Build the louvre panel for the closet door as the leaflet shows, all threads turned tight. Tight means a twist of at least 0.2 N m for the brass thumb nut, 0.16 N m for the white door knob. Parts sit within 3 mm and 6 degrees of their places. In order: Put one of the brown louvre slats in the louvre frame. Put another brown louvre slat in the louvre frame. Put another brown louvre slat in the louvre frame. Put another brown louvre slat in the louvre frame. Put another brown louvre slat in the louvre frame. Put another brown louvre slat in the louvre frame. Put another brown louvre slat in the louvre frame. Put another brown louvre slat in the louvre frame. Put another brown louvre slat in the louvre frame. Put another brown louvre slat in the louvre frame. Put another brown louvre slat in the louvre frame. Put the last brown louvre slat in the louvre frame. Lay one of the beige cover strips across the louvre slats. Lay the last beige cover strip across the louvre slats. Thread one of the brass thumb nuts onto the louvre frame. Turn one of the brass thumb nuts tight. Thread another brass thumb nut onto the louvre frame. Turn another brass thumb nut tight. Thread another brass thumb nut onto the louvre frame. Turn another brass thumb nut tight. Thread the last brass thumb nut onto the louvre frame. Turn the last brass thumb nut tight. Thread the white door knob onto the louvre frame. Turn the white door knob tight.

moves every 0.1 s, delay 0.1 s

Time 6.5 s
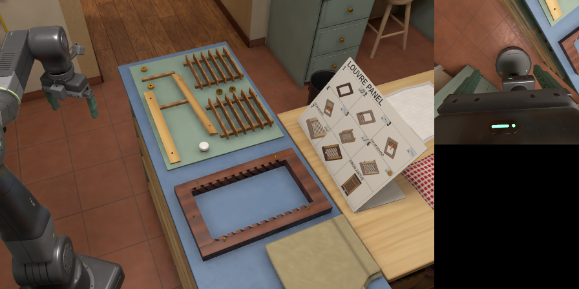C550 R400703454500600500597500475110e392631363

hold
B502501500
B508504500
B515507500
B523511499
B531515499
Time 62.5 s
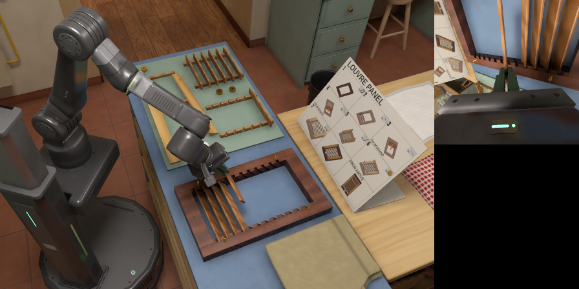C550 R506752435549583527423556468005e416644461

R499510470503500494500
R509518486502500497500
R514521499
R513518505
R507509505499500499500
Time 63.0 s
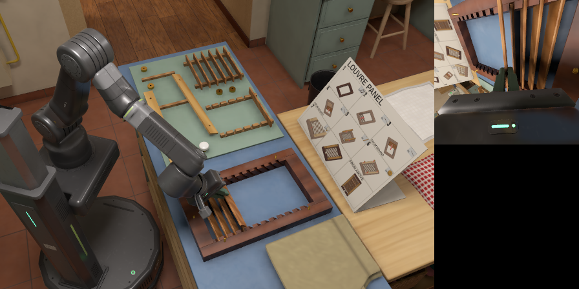C550 R507759421556577532429564471005e421650449

hold
hold
R499500501
hold
hold
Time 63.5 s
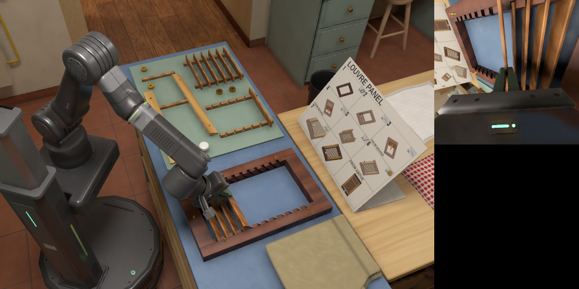C550 R509761422556577531429564470005e423651449

R499499502
R499499503
hold
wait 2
R500500501
R502502502
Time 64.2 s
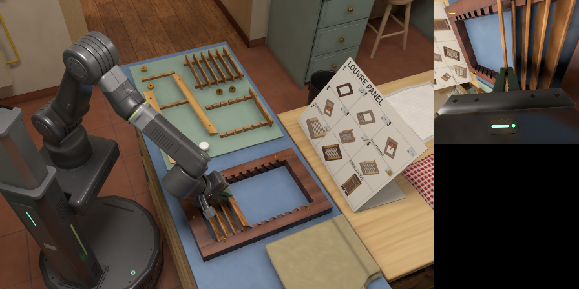C550 R509761423556577531429564470005e423651449

R503504503
R503504502
R503503501
R503503500
R503503500
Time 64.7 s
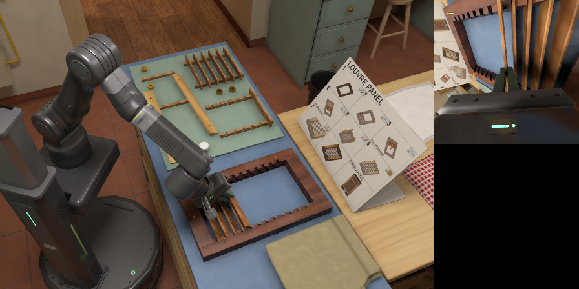C550 R510763423556577531429564470005e425653448

R503503502499501499500
R503503503498502499500
R503503503498502499500
R502504503498502499500
R502504503498502499500
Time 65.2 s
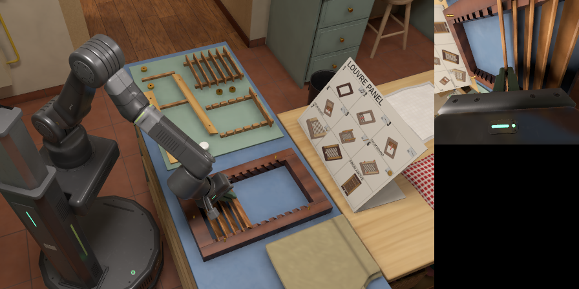C550 R512765423558576528429564470005e426653449

R502503503
R502503503
R503504503499500500500
R503504503499501500500
R503503503
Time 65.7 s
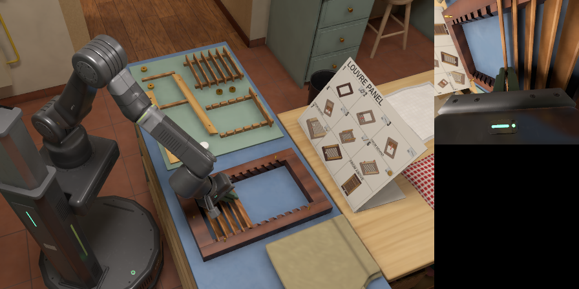C550 R514768424559577526429564470005e428654449

R502503503
R502504503
R503504502
R503504502
R502503502500500500510
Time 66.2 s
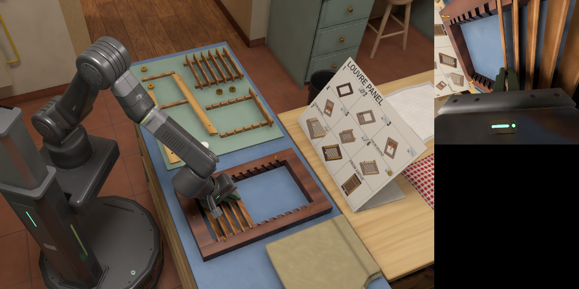C550 R516770425559577525429564471005e430656449

R500501502500500500506
hold
hold
hold
hold
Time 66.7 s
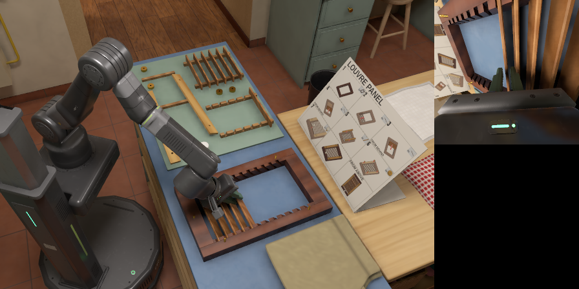C550 R517771425559577525429564471011e431656449

hold
hold
R489486497
R479472494500500500511
R476465499499500501500
R481468510498500503500
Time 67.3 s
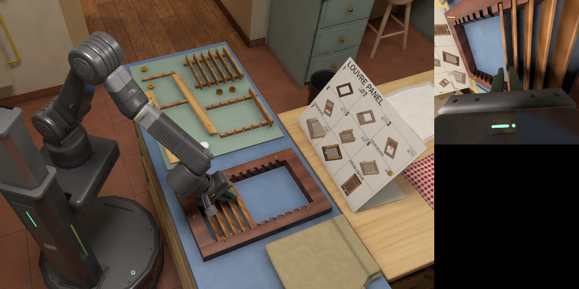C550 R511764424559577525429564471012e426652450

R495480529497500506500
R508493545497500508500
R515499553497500509500
R515500553496500509500
R515500553496500508500
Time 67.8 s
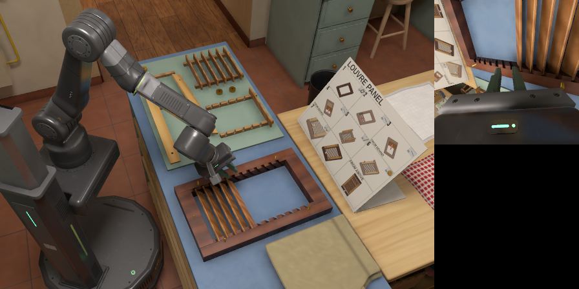C550 R512757443548585521421553468022e420646464

R515500553497501508500
R515500553497501508500
R515500553496500508500
R514499552496500509500
R514499552497501509500
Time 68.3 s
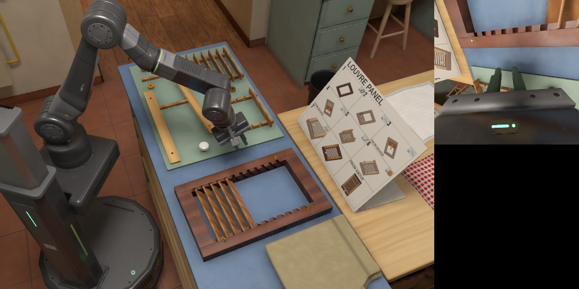C550 R521757472534593514414537465022e426647479

R515500552497501508500
R515500552497500508500
R515499552497500508500
R514499552497500508500
R514499552497500508500
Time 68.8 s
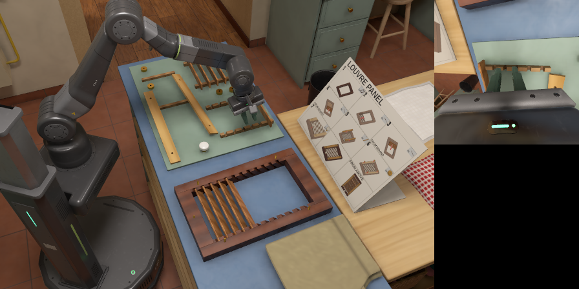C550 R530757500519598507409520464022e435655494

R514499552497500508500
R515499551497500508500
R514500548497500508500
R510505538498500506500
R506509525498500504500
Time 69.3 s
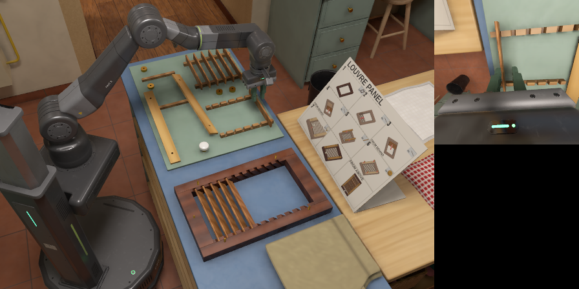C550 R537757525504600502407505463022e447670510

R502507512
R500502503
R499498499501500500500
hold
hold
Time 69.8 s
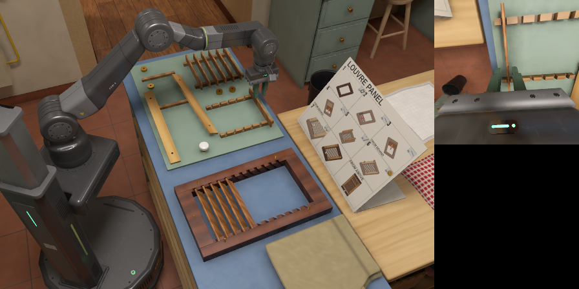C550 R539760532500600500407500463022e451677515

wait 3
R498498498
hold
hold
R499499499
hold
R499503498
R499512498500501500500
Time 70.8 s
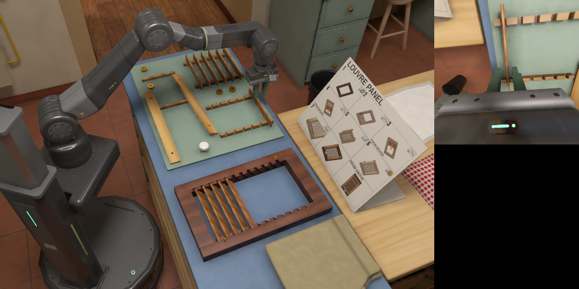C550 R539760532500600500407500463022e451676514

R499518498
R499519498
R498513499
R498506499
hold
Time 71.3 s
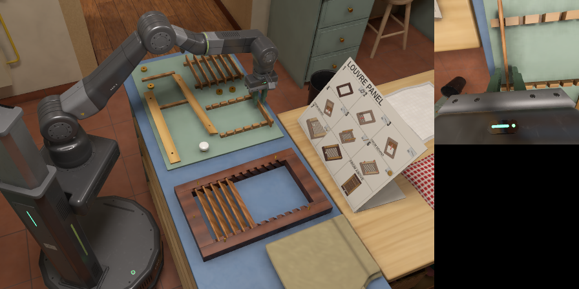C550 R539768531500600500407500464022e452679515

hold
R499498500500500500478
hold
hold
R499499499
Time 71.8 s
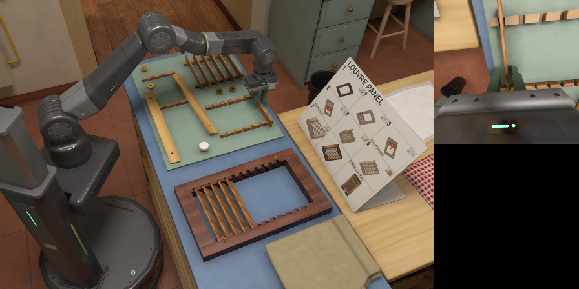C550 R539768531500600500407500464014e452679515

hold
hold
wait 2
R499480499
R498463497
R494460485501500497500
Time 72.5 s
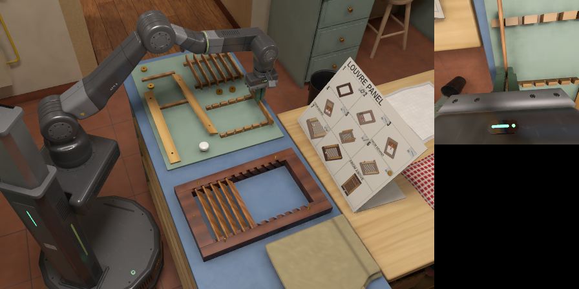C550 R539763531500600500407500464005e452678514

R491471470503500495500
R488483458504500493500
R486494452504499492500
R485498450504499492500
R484499449504499492500
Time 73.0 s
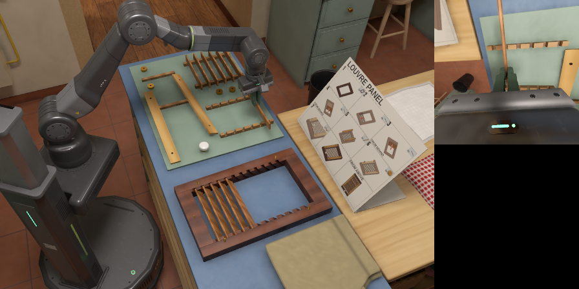C550 R534753512511599506408513464005e442662503

R484499449504500492500
R485498450504500492500
R485498450504499492500
R485499450504499492500
R485499450504499492500
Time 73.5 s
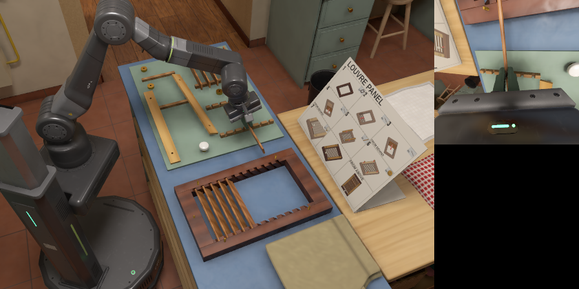C550 R526752487525596513411528464005e431650488

R485499450504500492500
R485499450504500492500
R484498451504499492500
R485498451503499492500
R485498451503499492500
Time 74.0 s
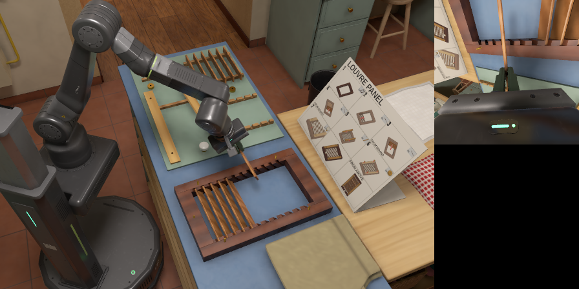C550 R518752457540589522418546466005e423646473

R485499451504499492500
R485499451504500492500
R486500451504500493500
R489502455504499493500
R498510469503499494500
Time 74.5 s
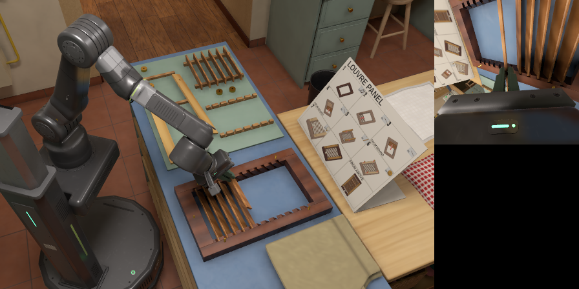C550 R510752430553580529426560470005e419646458

R508518485502500496500
R513521499
R513518505
R507510505
R502502502
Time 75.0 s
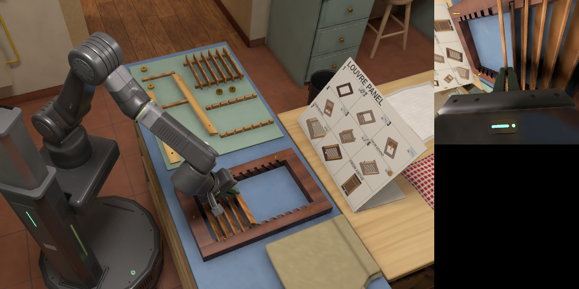C550 R515761425556577531429564471005e426653450

hold
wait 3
R500500502
R500500503
hold
hold
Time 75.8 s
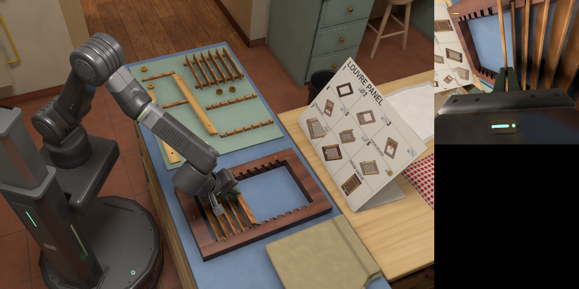C550 R515761425556577531429564471005e427653450

hold
R500500502
R501502502500499499500
R502503502
R503504502
R503503502
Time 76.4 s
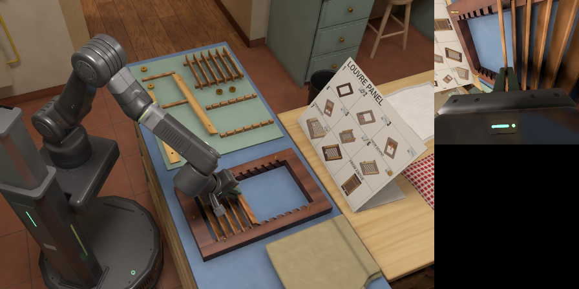C550 R516763425557576532430565470005e427654449

R503503501499500500500
R503503501
R503503502498501499500
R503503503498502499500
R502503503498502499500
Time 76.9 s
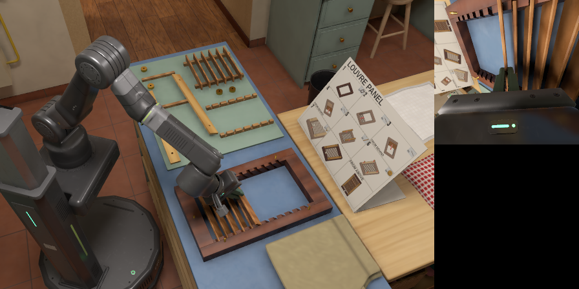C550 R518765426557576529430565470005e429655450

R502504503498502499500
R502504503498502499500
R502504503
R502504503499500500500
R503503502
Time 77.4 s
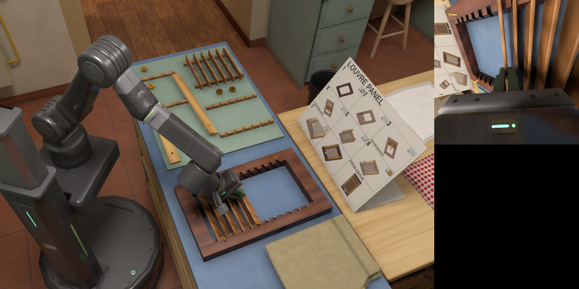C550 R520767427559576526430564470005e430655451

R503503503
R502503503
R502503503
R503503502
R503504502
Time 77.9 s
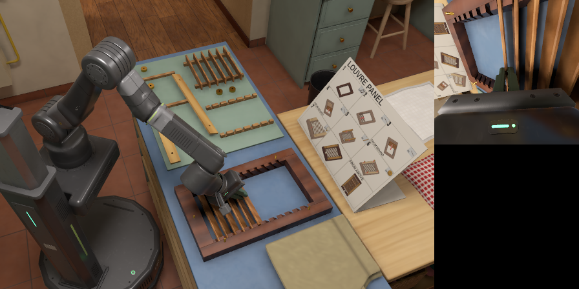C550 R521769428559577526430564470005e432657451

R503504502500501499510
R502503502500500499506
R500501502499500500500
R499499501
hold
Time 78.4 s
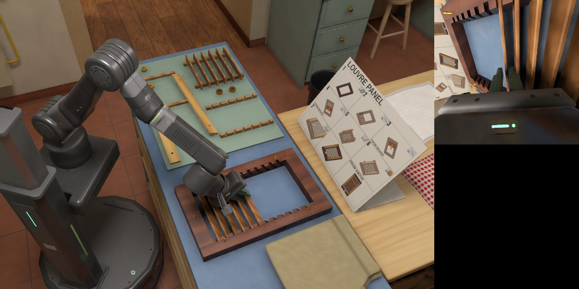C550 R523771428559577525430564470015e434658451

hold
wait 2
R490486497
R479473493500500500511
R472467497500500501500
R472469507500500502500
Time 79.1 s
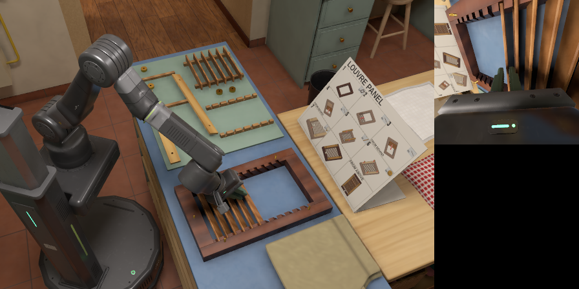C550 R518765426559577525430564470011e429654452

R477479526499500504500
R482491543498500505500
R485498553497500506500
R486500554497500507500
R487500554497500507500
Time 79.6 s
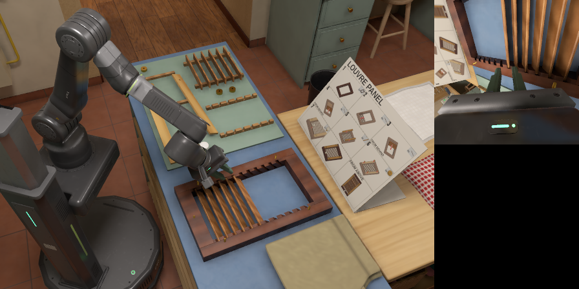C550 R507756442554581522425558468022e417644464

R487500554497500506500
R487500554498500506500
R486500554498501506500
R486500553498501506500
R487500553498500506500
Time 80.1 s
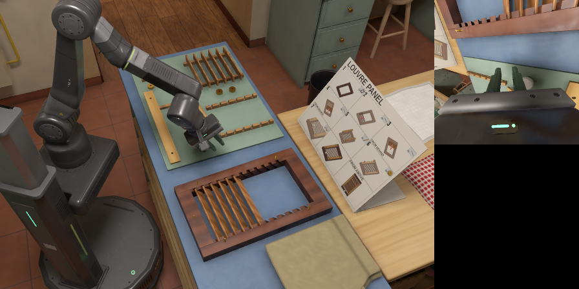C550 R500757471544588518418547466022e411639479

R487500553498500506500
R487500553498500506500
R486500553498500507500
R486500553498501507500
R486499553498501506500
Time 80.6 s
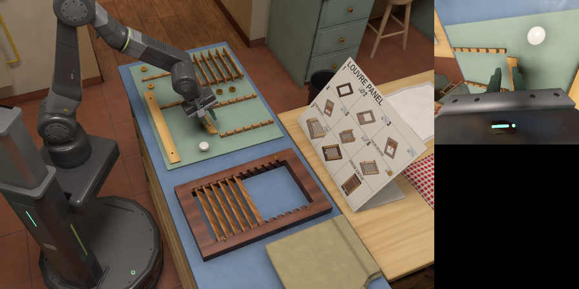C550 R494757500533594514414535464022e407638491

R487499553498500506500
R487499553498500506500
R487500553498500506500
R486500553498500506500
R486499553498500506500
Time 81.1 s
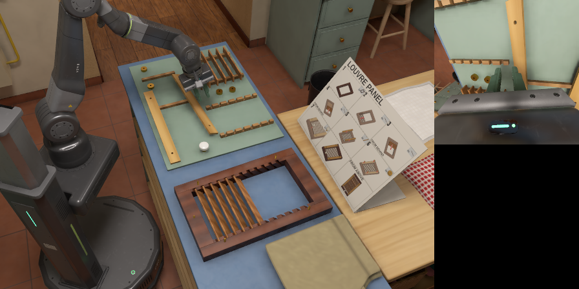C550 R487757529522597509410523464022e406640503

R486499553498500506500
R486499553498500507500
R486499552498500507500
R486499552498501506500
R486499552498501506500
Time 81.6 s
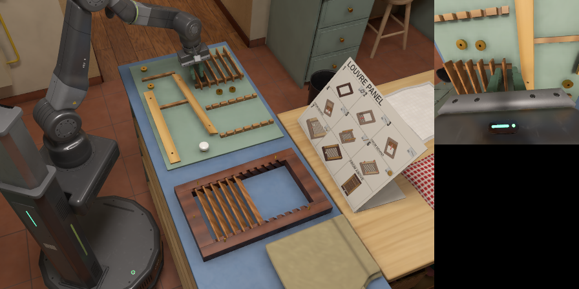C550 R480757558510599504407510463022e409645518

R487500549498500506500
R490505538499500505500
R493509525500500503500
R496506512
hold
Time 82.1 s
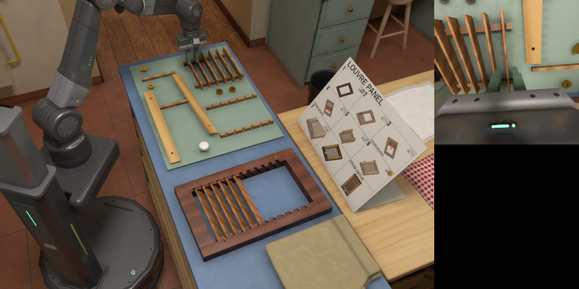C550 R475759581500600500407500464022e411653532

R499499499500500500500
hold
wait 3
R499499498
R498499497
hold
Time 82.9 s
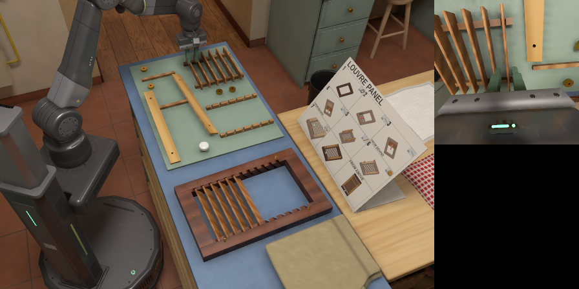C550 R474760582500600500407500464022e412654533

R499499499
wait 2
R499508499
R499518498
R499520498
R499515499
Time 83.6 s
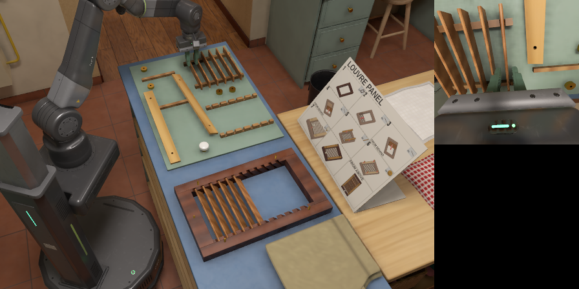C550 R474764582500600500407500464022e413655533

R499509499
hold
hold
R499498500500500500478
hold
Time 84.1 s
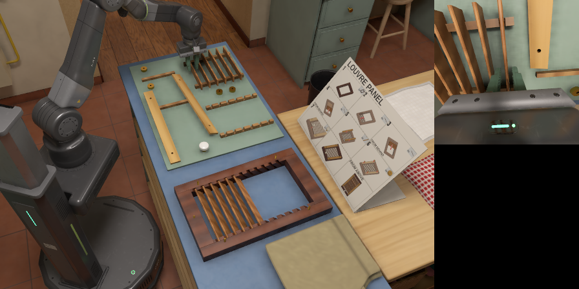C550 R474768581500600500407500464022e414656535

hold
hold
hold
hold
hold
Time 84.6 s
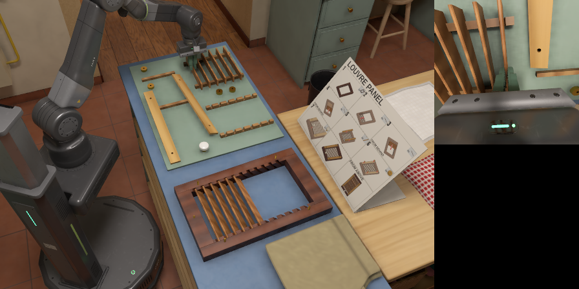C550 R474768582500600500407500464005e414656535

hold
R499481499
R499463497
R502461484501500498500
R507470469502499496500
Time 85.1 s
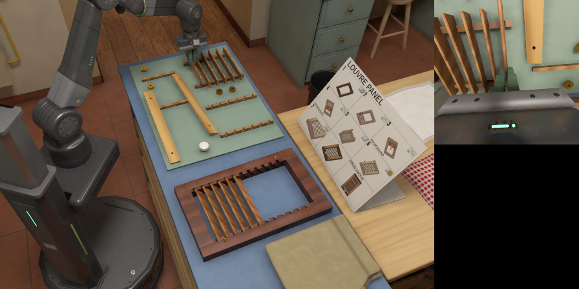C550 R474758580500600500407500464005e412654532

R510483457503499495500
R512494450503500494500
R512499448503500494500
R512499448503499494500
R512499448502499494500
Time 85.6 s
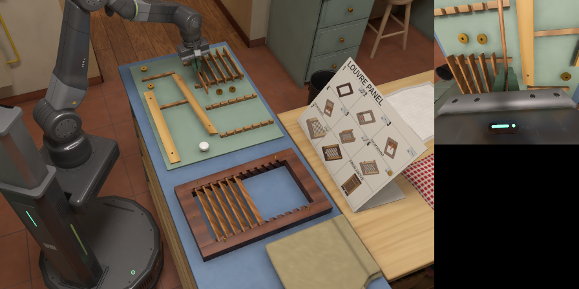C550 R480753559509599506407510464005e407644516

R512499448502500494500
R512499448503500494500
R512499448503500494500
R512499448503500494500
R512499448502500494500
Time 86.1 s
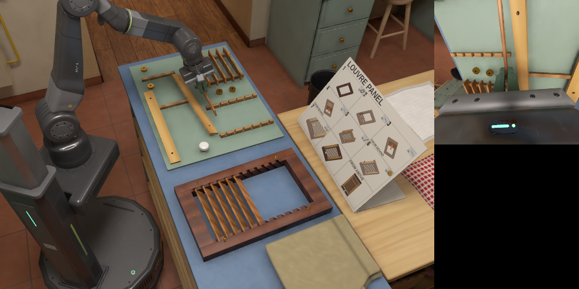C550 R488753527521597512410524464005e405639502

R512499448502499494500
R512499449503499494500
R512499449503500494500
R512498449502500494500
R512498449502500494500
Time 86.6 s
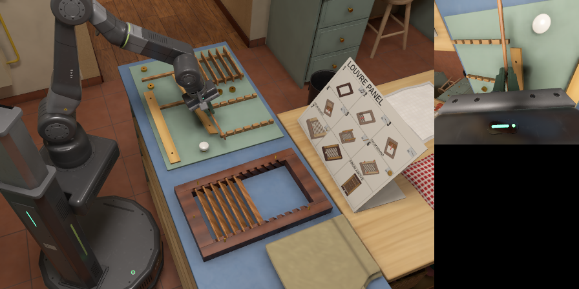C550 R495752499531593518414536465005e405638491

R513499448503500493500
R513499448503499494500
R512499449503499494500
R512499449503500494500
R512498449502500494500
